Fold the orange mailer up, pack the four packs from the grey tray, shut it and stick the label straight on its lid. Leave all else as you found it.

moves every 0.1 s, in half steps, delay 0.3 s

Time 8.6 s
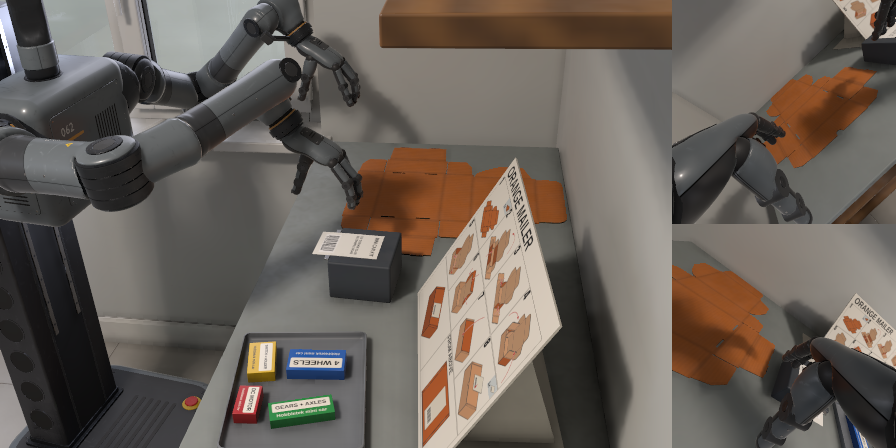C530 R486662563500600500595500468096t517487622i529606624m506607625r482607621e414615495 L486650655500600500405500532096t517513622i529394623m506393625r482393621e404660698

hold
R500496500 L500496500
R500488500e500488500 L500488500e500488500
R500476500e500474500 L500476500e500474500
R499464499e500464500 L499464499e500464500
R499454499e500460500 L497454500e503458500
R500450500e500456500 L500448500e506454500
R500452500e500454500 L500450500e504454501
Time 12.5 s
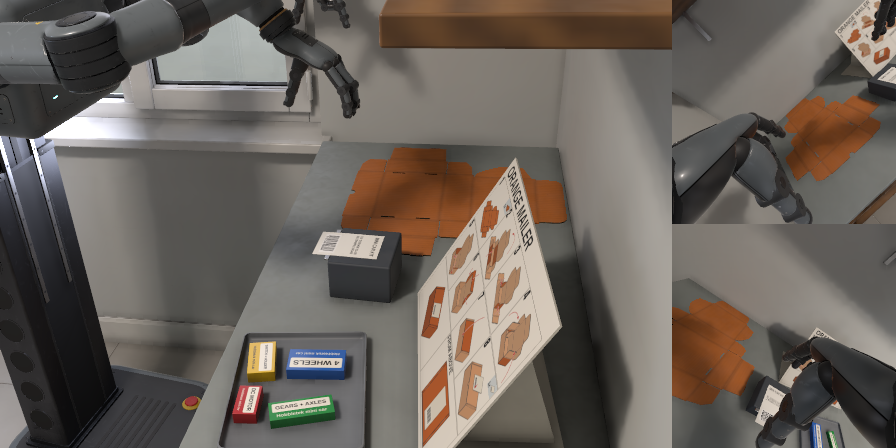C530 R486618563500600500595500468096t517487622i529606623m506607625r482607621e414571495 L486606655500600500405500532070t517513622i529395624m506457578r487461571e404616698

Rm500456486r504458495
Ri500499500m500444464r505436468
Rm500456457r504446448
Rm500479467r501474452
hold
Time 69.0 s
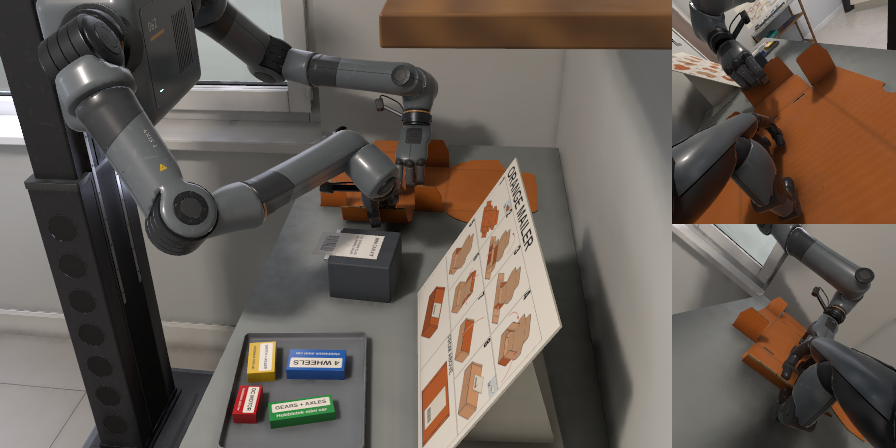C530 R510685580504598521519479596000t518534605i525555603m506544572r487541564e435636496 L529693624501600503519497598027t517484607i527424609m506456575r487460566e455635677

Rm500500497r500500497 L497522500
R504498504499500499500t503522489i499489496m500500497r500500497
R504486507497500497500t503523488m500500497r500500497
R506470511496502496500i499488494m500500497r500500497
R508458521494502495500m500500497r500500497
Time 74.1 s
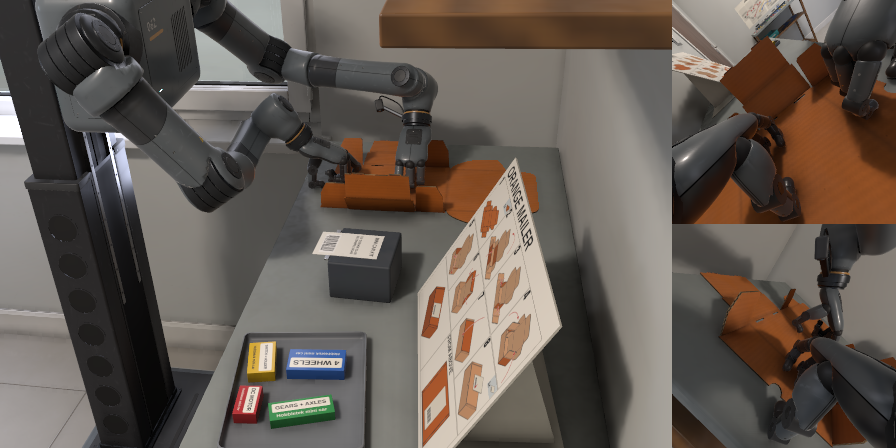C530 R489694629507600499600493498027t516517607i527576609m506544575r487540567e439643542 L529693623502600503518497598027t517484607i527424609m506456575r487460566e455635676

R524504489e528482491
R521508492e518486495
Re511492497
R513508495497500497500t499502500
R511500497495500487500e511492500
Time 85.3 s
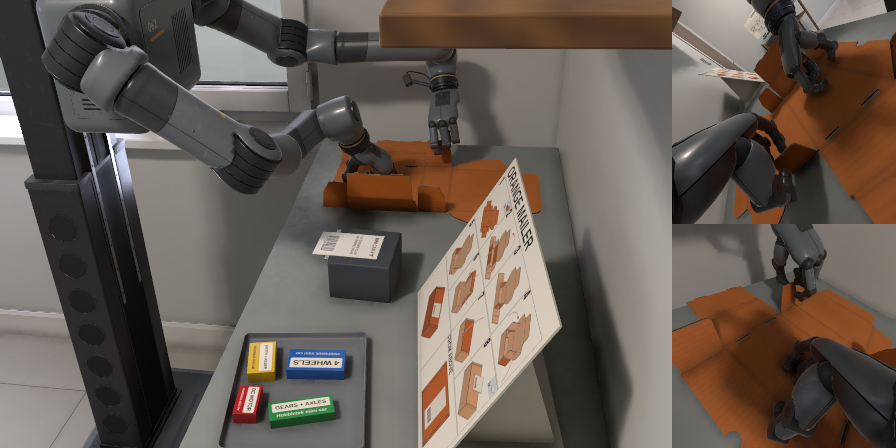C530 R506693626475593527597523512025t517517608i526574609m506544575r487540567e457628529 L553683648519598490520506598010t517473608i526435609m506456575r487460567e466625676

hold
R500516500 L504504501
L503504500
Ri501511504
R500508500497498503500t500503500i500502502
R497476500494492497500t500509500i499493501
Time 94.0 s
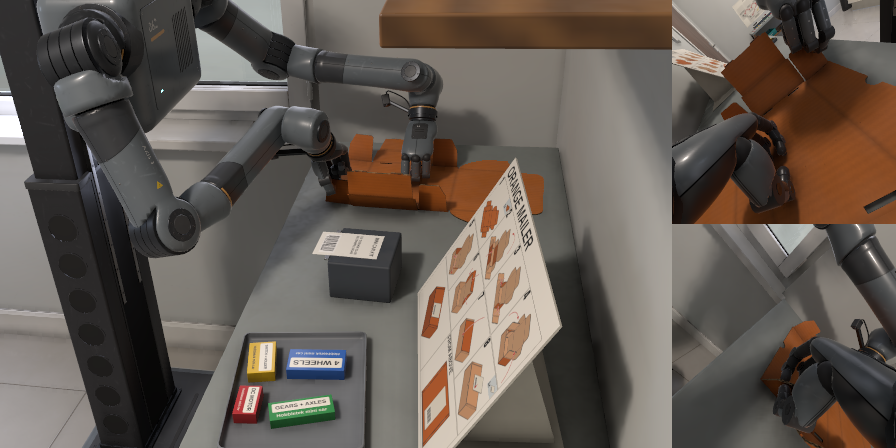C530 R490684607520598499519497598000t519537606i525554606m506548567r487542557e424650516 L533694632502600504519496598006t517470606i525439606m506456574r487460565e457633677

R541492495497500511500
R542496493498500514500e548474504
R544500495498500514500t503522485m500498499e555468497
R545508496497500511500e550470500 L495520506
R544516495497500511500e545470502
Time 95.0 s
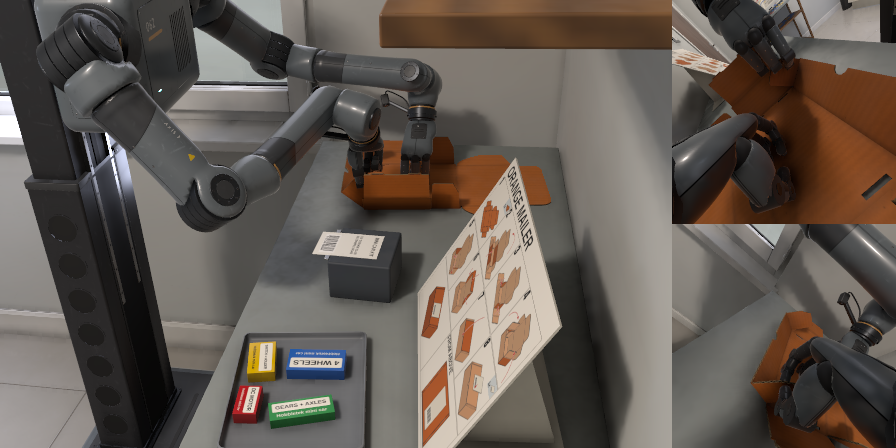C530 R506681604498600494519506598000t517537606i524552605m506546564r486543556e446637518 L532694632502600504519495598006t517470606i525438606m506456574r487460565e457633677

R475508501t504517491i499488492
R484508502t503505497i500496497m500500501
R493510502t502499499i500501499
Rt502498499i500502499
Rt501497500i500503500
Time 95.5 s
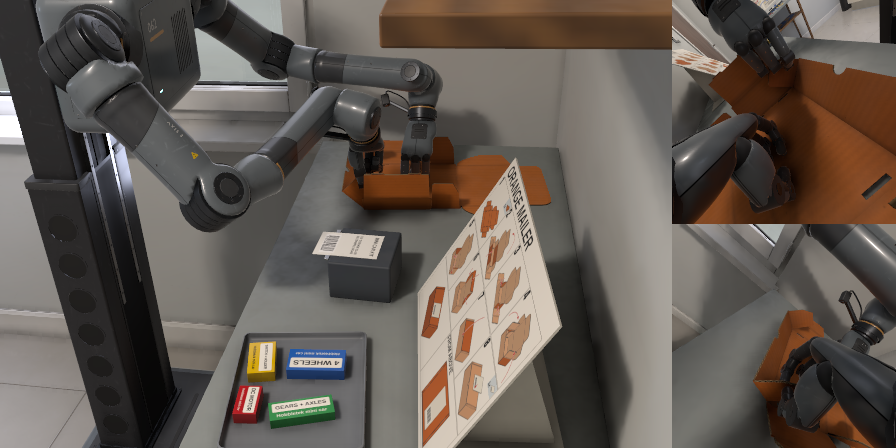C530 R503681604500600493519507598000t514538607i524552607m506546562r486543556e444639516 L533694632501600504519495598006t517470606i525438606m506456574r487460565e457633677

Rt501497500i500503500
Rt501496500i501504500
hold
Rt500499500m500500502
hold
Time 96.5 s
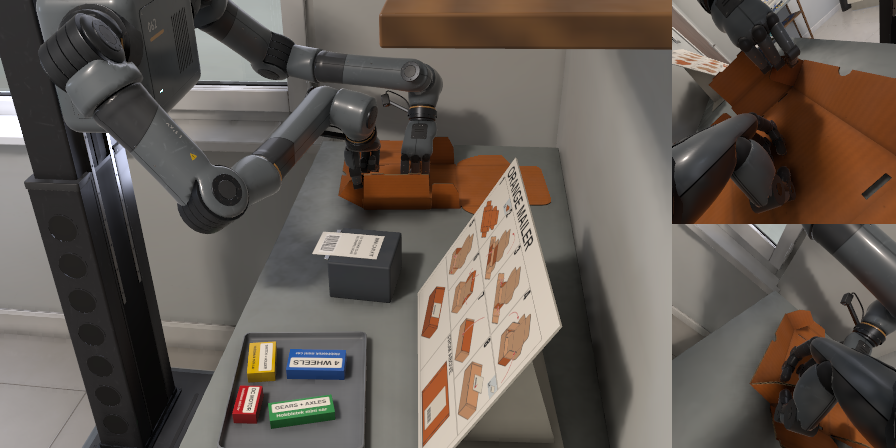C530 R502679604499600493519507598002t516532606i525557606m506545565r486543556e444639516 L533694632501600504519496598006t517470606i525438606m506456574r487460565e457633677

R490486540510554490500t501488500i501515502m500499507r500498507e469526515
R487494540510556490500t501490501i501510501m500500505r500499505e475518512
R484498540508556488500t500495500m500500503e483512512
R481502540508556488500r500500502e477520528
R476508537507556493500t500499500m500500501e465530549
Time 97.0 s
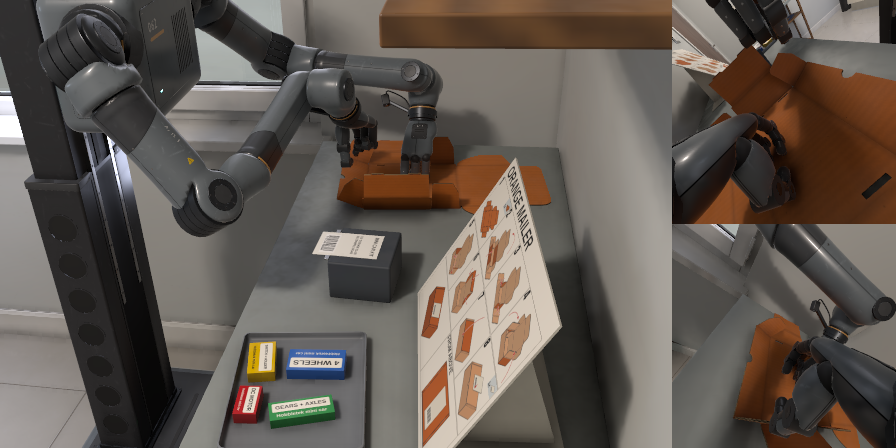C530 R500669612504600499555499584023t517519607i526574609m506544573r487540564e440642518 L533694632501600504519496598006t517470606i525438606m506456574r487460565e457633677

R470514538503556497500e459530563
R467524538501558499500e459524569
R471534536501558499500e466514567
R485544533503556497500e496498554
R501554528504552496500e524484542
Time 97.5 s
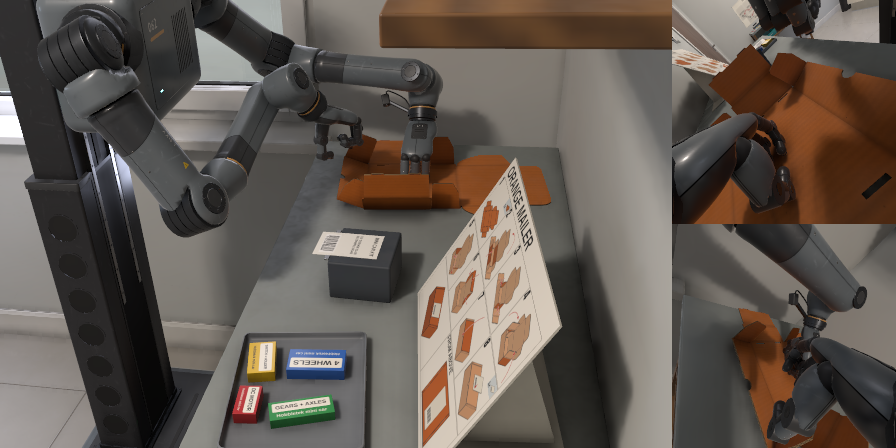C530 R492672622510599499590491544027t517517608i527576609m506544575r487540566e431649532 L533694632501600504519496598006t517470606i525438606m506456574r487460565e457633677

R515560519503544494500e536478532
R520556514503532494500e533478526
R516534507503518497500e519486515
R507512501
hold
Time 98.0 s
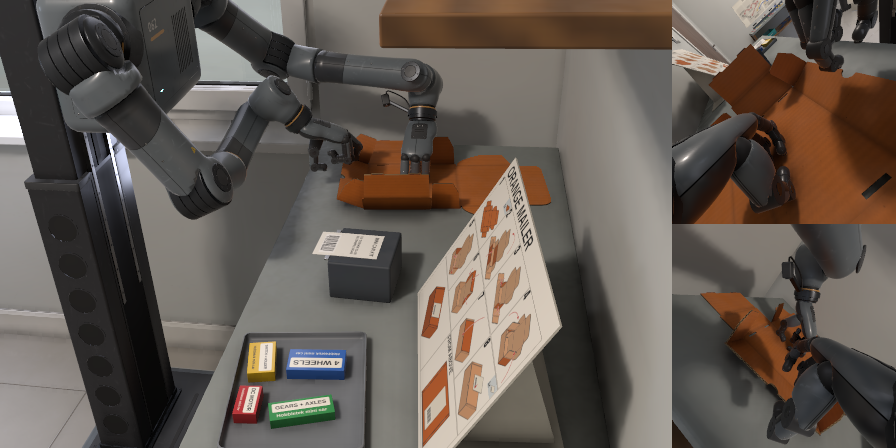C530 R492685628514599497599486501027t517517608i527576609m506544575r487540566e435645543 L533694632501600504519496598006t517470606i525438606m506456574r487460565e457633677

hold
hold
hold
R501504501
hold
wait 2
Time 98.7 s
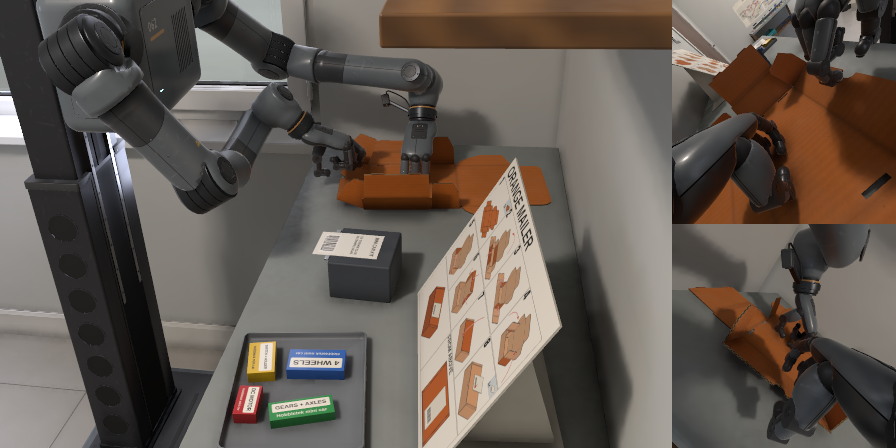C530 R492687629514599498599486498027t517517608i527576609m506544575r487540566e436645543 L533694632501600504519496598006t517470606i525438606m506456574r487460565e457633677

R512520490499488501500e519494474 L497524503
R525536480499478501500e536486454 L497526503
R539534482500484500500e543478463
R545520490e539474488
R538506498e527480498 L499526504
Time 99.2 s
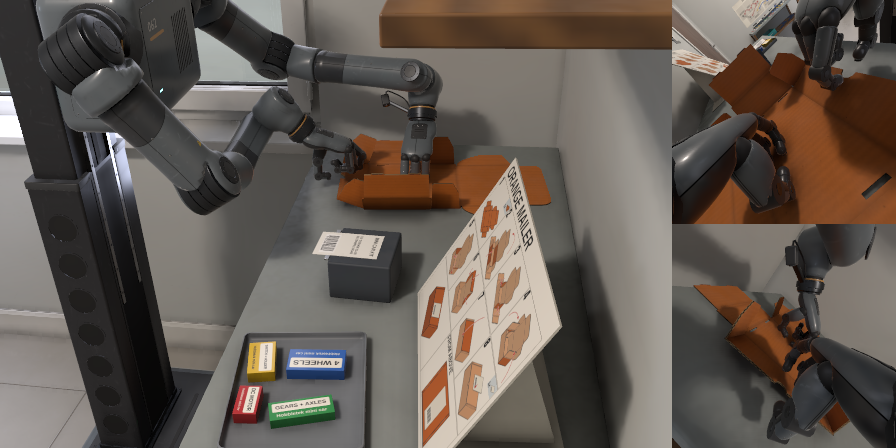C530 R494690627514599498599486507027t517517608i527576609m506544575r487540566e439643539 L533694632502600504519496598006t517470606i525438605m506456574r487460565e457633677

R527494501501498501500
R520486499504494504500 Li500498503m500500499
R520480499507490504500 Lr500500499
R523478499506492503500 Lm500500498
R527476501504494501500
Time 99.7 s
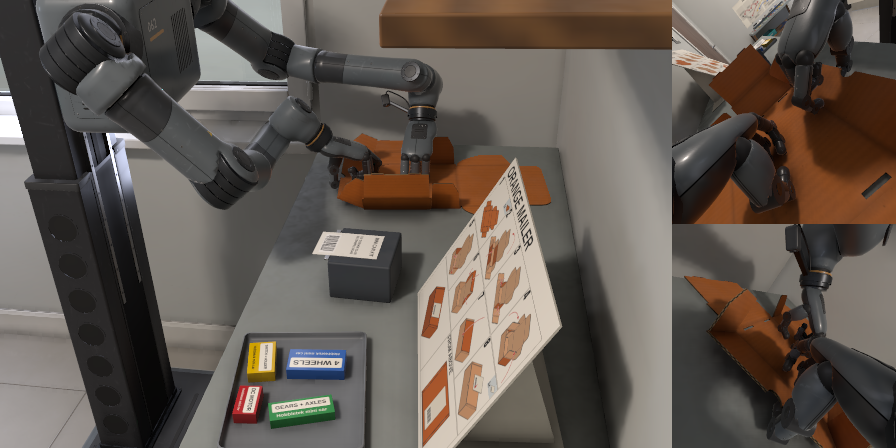C530 R502691626514599500598486511027t517516608i527576609m506544575r487540566e446639536 L533694632502600504519496598006t517470606i525438605m506456573r487460565e457633677

R531478499503496500500 Lr500500499
R534480499504496498500t499502499
R534490499507496501500t499502498
R531500499513496507500
R524514498516496529500t500503498e508492488
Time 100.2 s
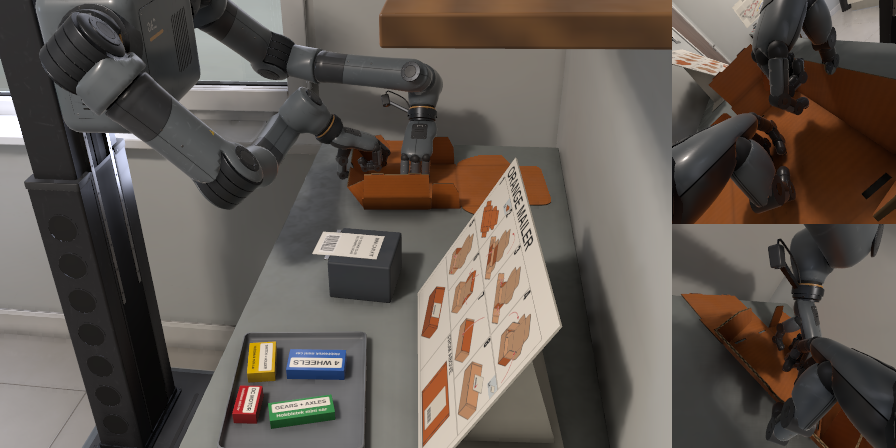C530 R507685626513599505598486516028t518515609i527576609m506544575r487540566e448637533 L533694632502600504519496598006t517470606i525438605m506456572r487460564e457633677

R516528498518496550500e513488498
R511538500519494556500
R510542501516494551500
R508536500509496531500
R507530498t498501500 L500522503501498501500
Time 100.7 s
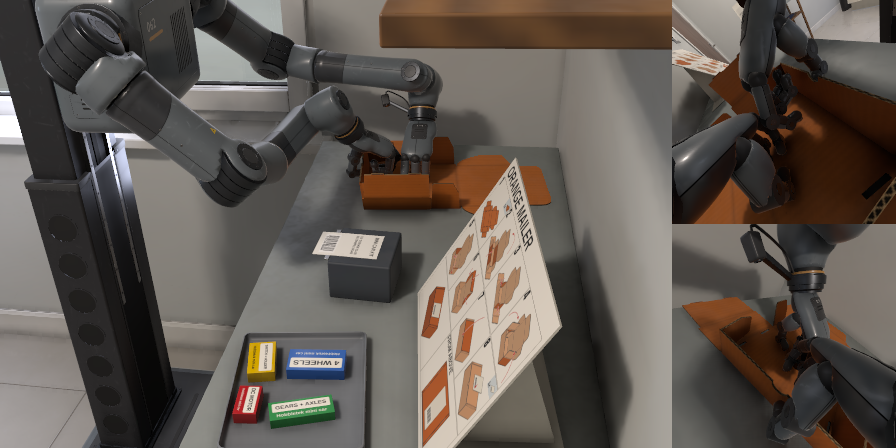C530 R510689626483597520597513520026t518517607i527576609m506544575r487540566e451635532 L533694632502600504519496598006t517470606i525438605m506456572r487460564e457633677

R507526496 L509494503500492503500r500500501
Rt498500500 L516464504499484501500i500497503m500500501
R504516496t499499500 L516450515496484496500t500502501i500497502m500500503r500500503
Rt499499500i500502501 L505458530493490493500
L499472557491496492500
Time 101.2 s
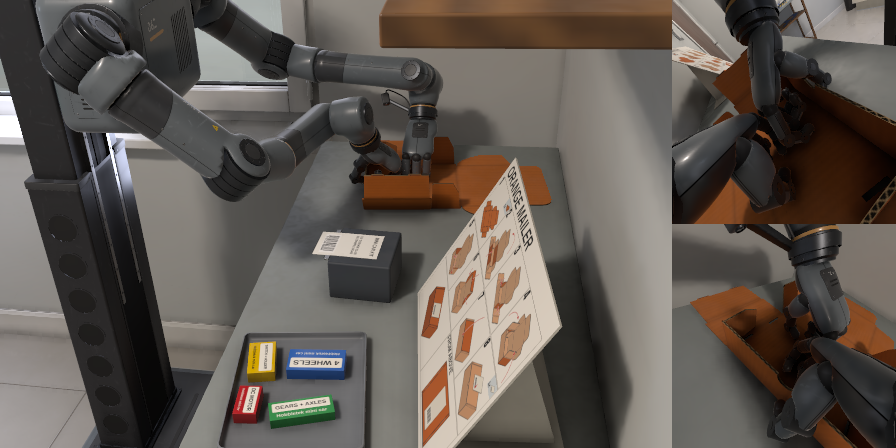C530 R510693627471593524594524523025t517518607i527575608m506544575r487540566e451634534 L534690633500600504513496599008t518471607i525436608m506456572r487460564e457632678

L498480578490500490500m500500501
Ri500502501 L504488581488500489500
Rt499499501 L515494569490500488500
Ri500503502 L538498547493502487500
L563500524495502487500
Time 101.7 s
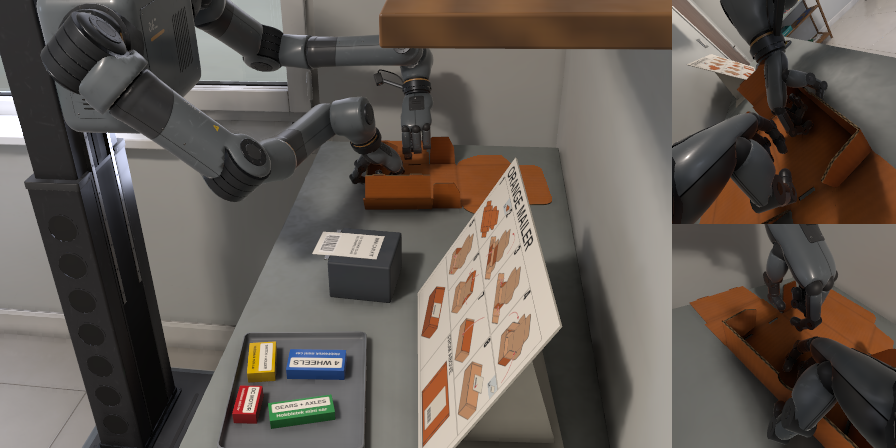C530 R510693627471593524595524523026t517517607i527575608m506544575r487540566e451634534 L534682648509599496509504600011t517473608i526435609m506456575r487460567e449630687

L574504504498500490500
L572508494501500493500
L559512493501500496500
Rt500501500i500504502 L542514496
L521512498
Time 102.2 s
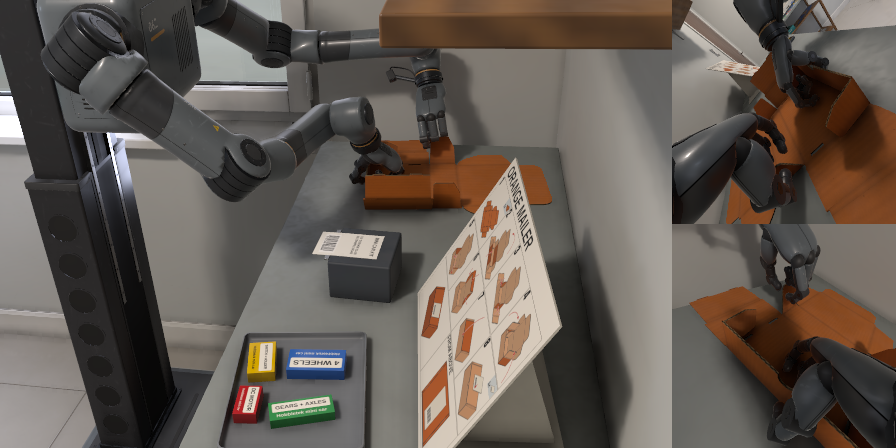C530 R510693627471593524595523523027t517516608i527575609m506544575r487540566e451634534 L550682654519598491510507599011t517473608i526435609m506456575r487460567e460627681

Rt500501499
Rt500500499 L501502501
Ri500505502 L503502503
hold
hold
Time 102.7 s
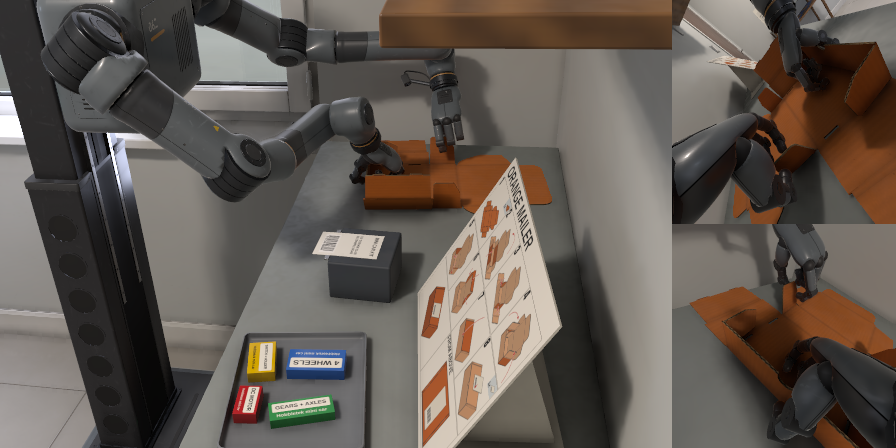C530 R510693627471593524595523523026t517517607i527575609m506544575r487540566e451634534 L555683653520598492510507599011t517473608i526435609m506456575r487460567e465625677

L504504496t500497500i500503500
L505504494500498500500t500497499i500503499
Ri500505502 L504502496t501489496i499510495m500500498r500500498
Ri501506502 Lt500497500i500504500m500500501r500500501
Li500504501m500500501r500500501
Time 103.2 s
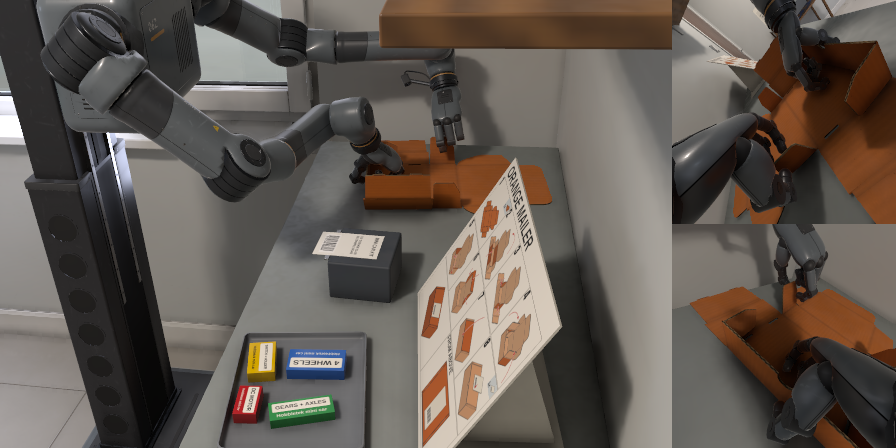C530 R510693627471593524595523523026t517517607i527575609m506544575r487540566e451634534 L556684652520598492509506599008t517471608i525437609m506456575r487460567e465625677

Lt500502502i500502503m500500501r500500501
Rt500500501 Lt500499501i500504501
Lt500497500i500505500
Lt500495500i500505500
Lt500495500i500505500
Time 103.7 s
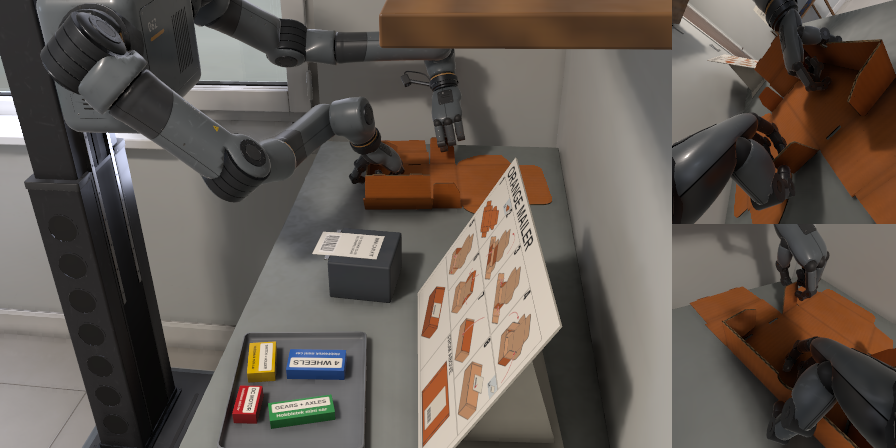C530 R510693627471593524595523523027t517517607i527575609m506544575r487540566e451634534 L555683652521598492509506599001t518467608i525444609m506456575r487460567e465626677

Ri501506502 Lt500500499i500501499
Lt501491495i499509493m500500498r500500498
Rt499500499 Lt503483489i499516486m500500497r500500497
Ri500506502 Lt504478486i498520483
L497498503498500493500m500500497r500500497
L489492503498500484500t504478487i498521484m500500497r500500497
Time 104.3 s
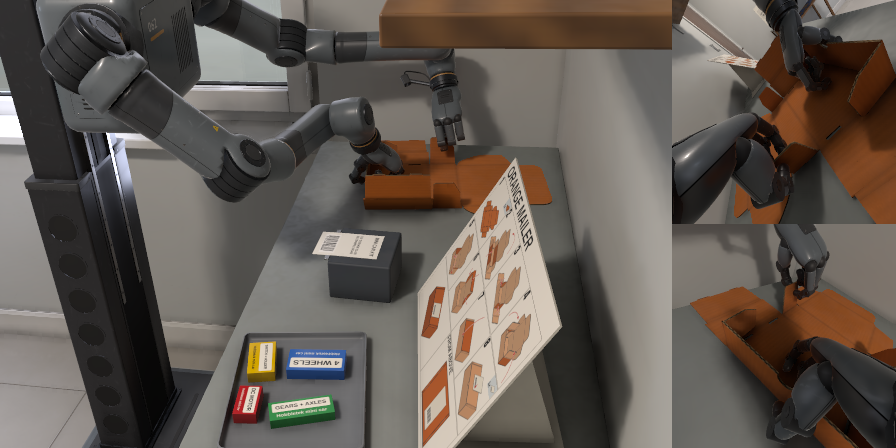C530 R510693627471593524595523523027t518516608i527576609m506544575r487540566e451634534 L555684652521598492509507599000t517464607i524447609m506456574r487460566e465626677

L480488506498502479500m500500497
L475488506499502475500i498521483m500500497r500500497e435516540
L469490507499502472500t504479486i498522481m500500497
L463490504498502470500
R501516493 L460494504498502470500m500500497r500499497
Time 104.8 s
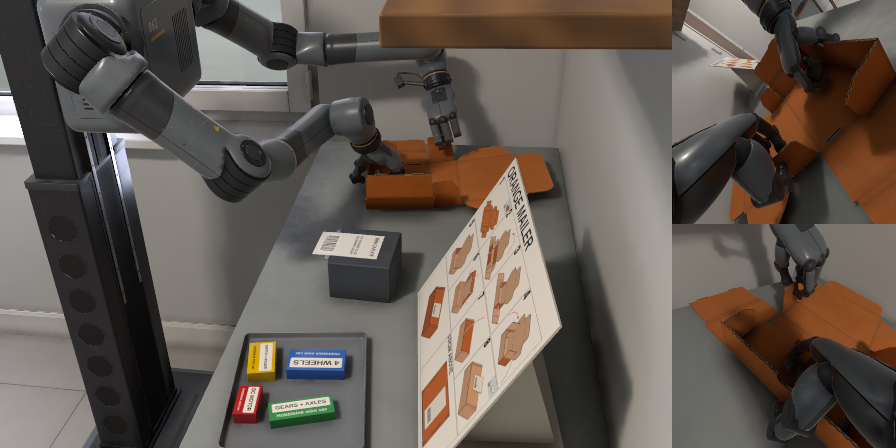C530 R510693627471593524595523523027t517516607i527576609m506544575r487540566e451634534 L553681652532594491509507599000t517462607i524447610m506456570r487459561e454630684

L459500503498504470500
L459504500498504470500m500500497
L459512500498504470500
Ri500505503 L460518501501502470500t505479487i498522479m500499498r500499499
L462524500502498472500
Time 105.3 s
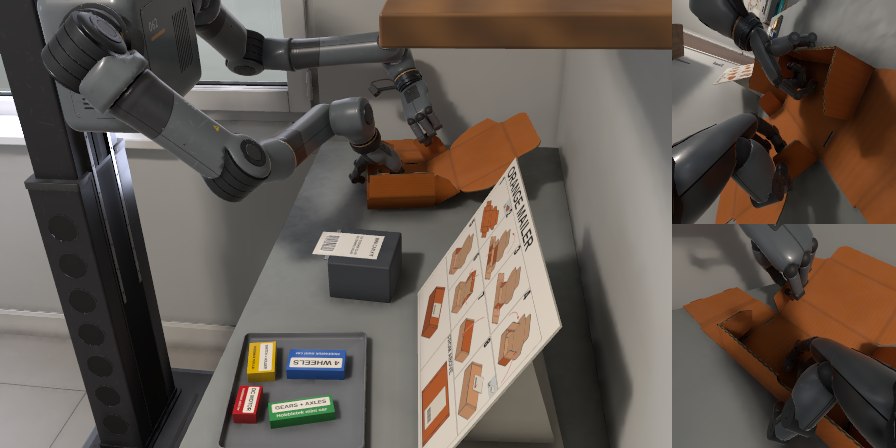C530 R510693627471593524594523523027t517516607i527576609m506544575r487540566e451634534 L545679654558581489510506599000t516462607i524447611m506456566r487459557e433635689

L467530499505496474500
L472532501508494477500
Rt500500501 L479532499514486477500t506480489
L487530499516480474500
Ri500504502 L494528497511488474500
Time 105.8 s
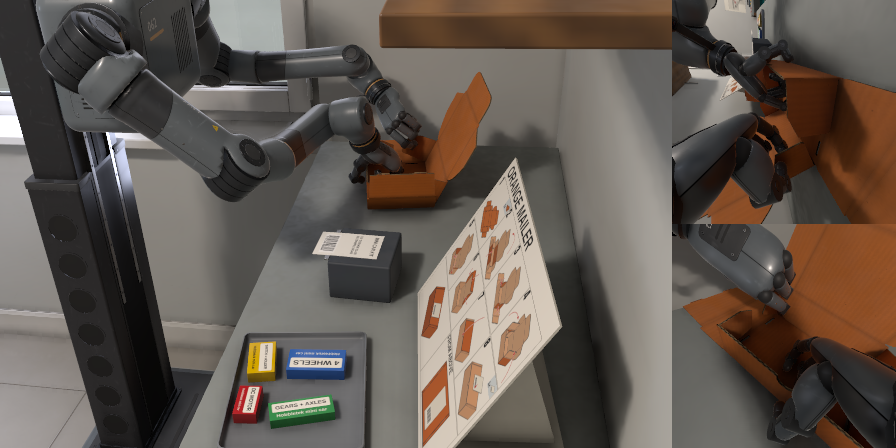C530 R510693627472593524595523523028t517516607i527577610m506544575r487540566e451634534 L537680654579561492508502600000t516462606i524447611m506455563r486458556e414640686

Rt500502500i500503501 L499530499504496476500
Rt501505499i500497500m500500499r500500499 L504530501501500479500
Rt501508498i500494498m500500497r500500497 L509530503502500486500t505478487i498521481
Rt500508498i499492498 L511526503504500493500
Rm500500497r500500497
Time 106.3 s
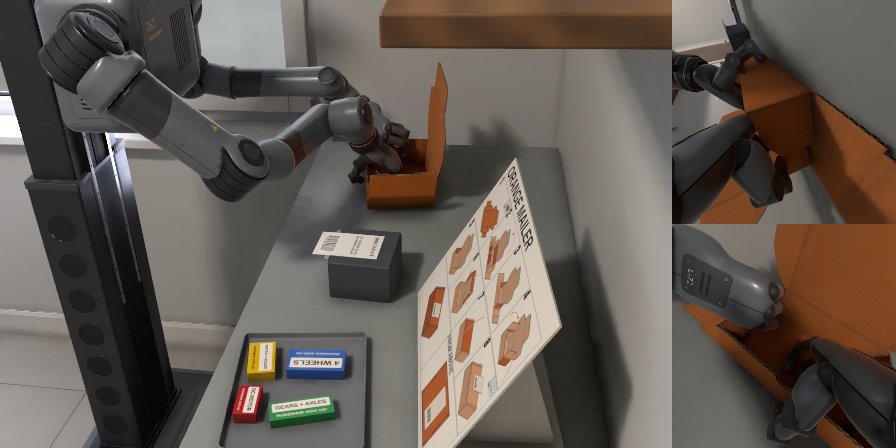C530 R510693627472593524595523523028t517516608i527578609m506544575r487540566e451634534 L533683654592539505496497600000t516463607i524447610m506455563r486458556e404643680

Rt499502500i500499500m500500497r500500497
Rt499500501i500502501m500500497 L509526503
Rt499498501i500504501m500500497r500500497
Rm500500497r500501498
Rt500498500i501505501m500500499r500501500
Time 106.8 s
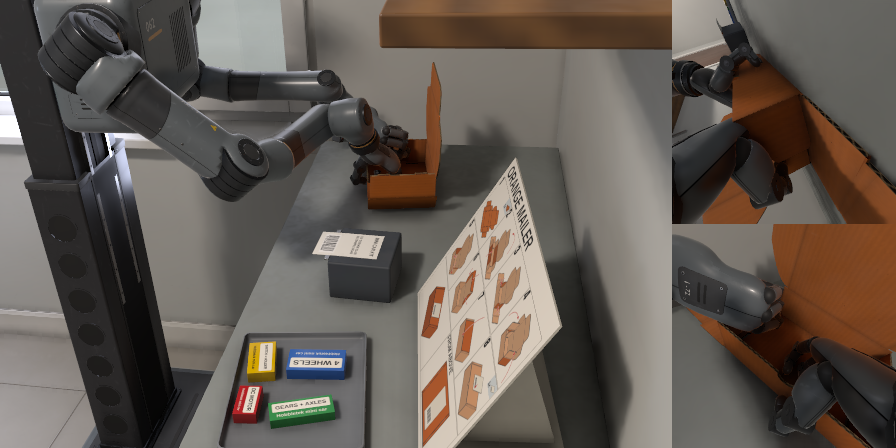C530 R510693627471593524594524523018t518523607i526570607m506544570r487540562e451634534 L534683654593535505496497600000t516464607i524448609m506455563r486458556e404644680

R507488496494502486500m500500501r500501502
R507454496488504464500m500500503r500500503
R500426503486492457500t500496500i500502501m500500506r500499506
R493412510485474464500m500500506e523476472
R492416503482462472500e534464467 L506524503
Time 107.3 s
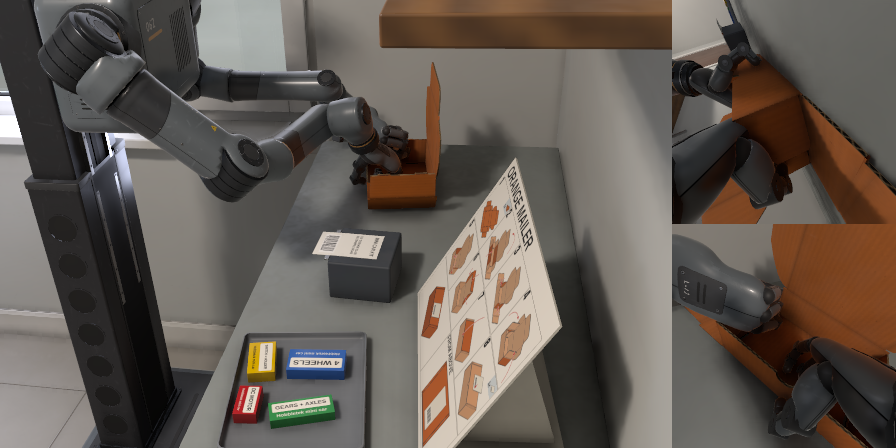C530 R510690626479596521596516521023t518520607i527575608m506544568r487541561e450635532 L534683654593536505496497600000t516463607i524448609m506455563r486458556e404644680

R493426487482456478500e531460455
R486440459482454481500e521462432
R481446433482454481500e510460408
R479460423485460486500e500462404
R482476428488468489500
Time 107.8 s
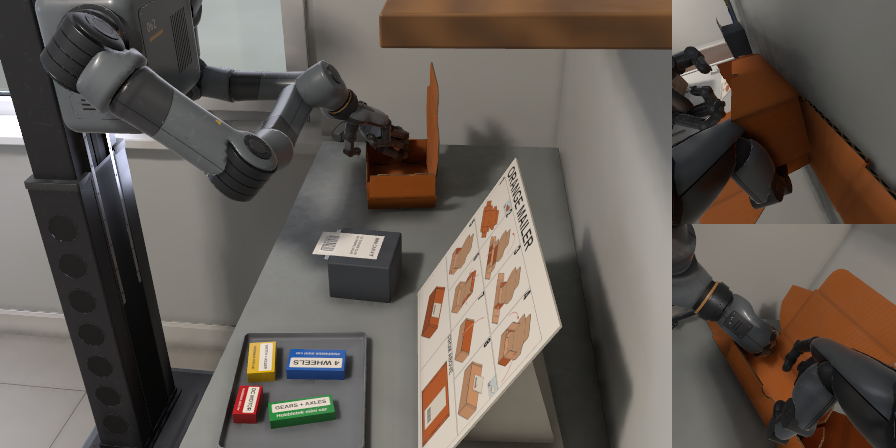C530 R508668623507600506587491548027t517517607i527576609m506544575r487540567e457626520 L534683654593536505496497600000t516463607i524448609m506455563r486458556e404644680

R490490455491480495500
R500500483
hold
hold
R507504501
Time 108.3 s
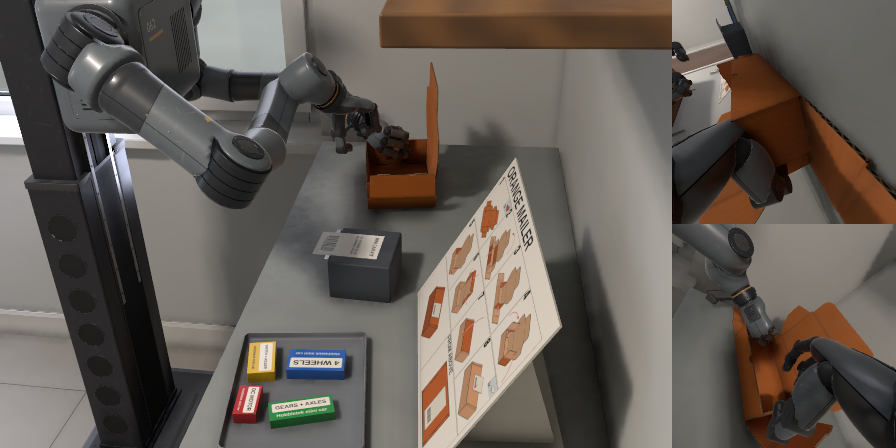C530 R503659606518598499569488572027t517517607i527576609m506544575r487540567e456620502 L534683654593536505496497600000t516463607i524448609m506455563r486458556e404644680

hold
R507504501
R510504501
R510504501
R509504503
hold
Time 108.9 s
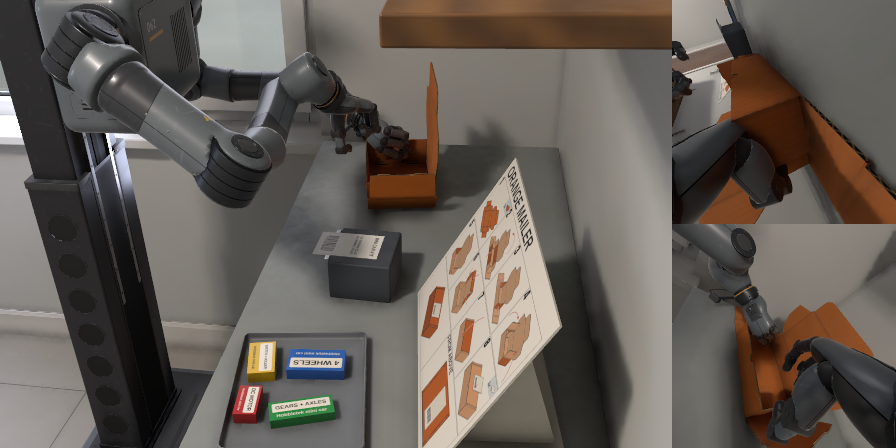C530 R503660606518598499569489572027t517517607i527576609m506544575r487540567e456620502 L534683654593536505496497600000t516463607i524448609m506455563r486458556e404644680

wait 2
Rt500498505i500504506m500500506
Rt499490512i501514513m500503523
Rt499479515i502524514m500526543
Rt500475510i502522509m500558543
Rt500480503m500559526
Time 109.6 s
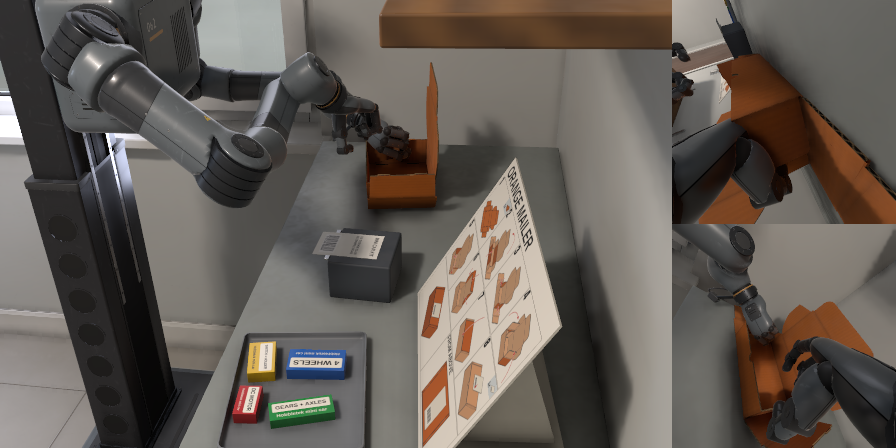C530 R503660606518598499569489572029t517516610i527578613m506544578r487540567e456620502 L534683654593536505496497600000t516463607i524448609m506455563r486458556e404644680

Ri500504500m500535507
Ri500503499m500516499
hold
hold
hold
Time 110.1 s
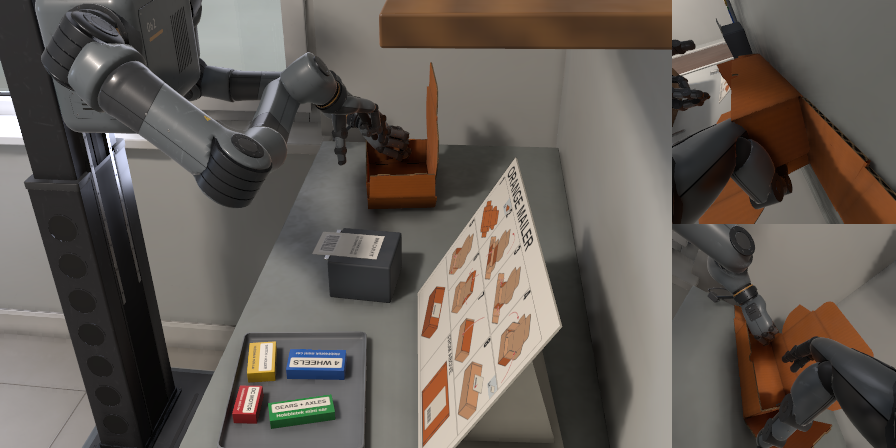C530 R503660606518598499569489572096t516488622i529604624m506602625r487540567e456620502 L534683654593536505496497600000t516463607i524448609m506455563r486458556e404644680

hold
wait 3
R515504467497486494500t500504501i500497501m500498500
R524504431491472489500t500513502i499489501m500493500
R529504420491466486500t500518501i498484501m500487500 L506522500
R529504428491466486500t500515501i499487500m500487500
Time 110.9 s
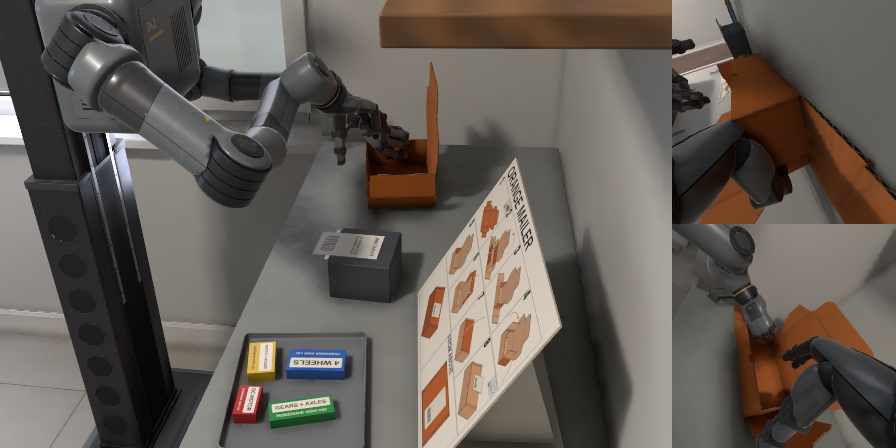C530 R504660604520598498566488574096t516488622i529606623m506607624r487540567e455618499 L534683654593536505496497600000t516463607i524448609m506455563r486458556e404644680

R532504437490468488500t500512500i499489500m500487500e487442447
R535504442490470488500i499495500m500488500
R538504448494476486500t500506500i499494500m500489500
R540508455498484482500i500495500m500495500
R544514462506502476500t500501500i500499500m500501500
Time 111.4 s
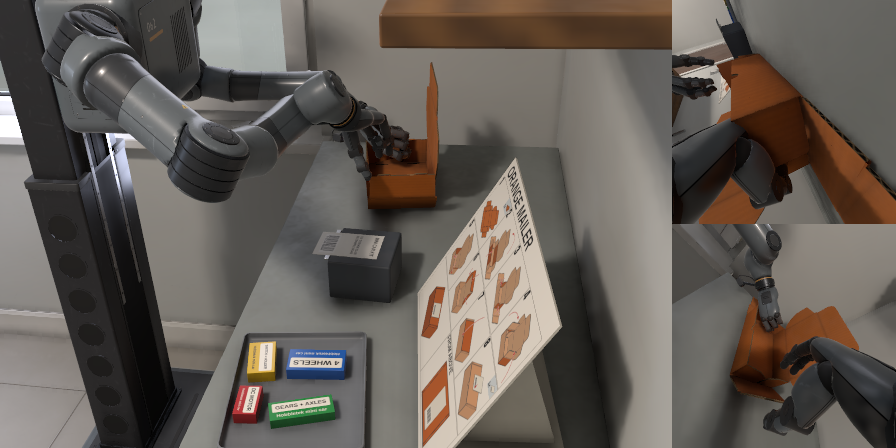C530 R512660584534594498538488592062t517509624i527586625m506588624r487540567e450605483 L534683654593536505496497600000t516463607i524448609m506455563r486458556e404644680

R546524466515516473500t501510499i500495500m500497499r500500499
R544534470519522471500t500501500i500498500m500498500r500500501
R540542478518522470500t501508500i500494500m500494500r500500499
R534554488513514469500t500496500i500501500m500500501r500500501
R528564496508504469500i500501500
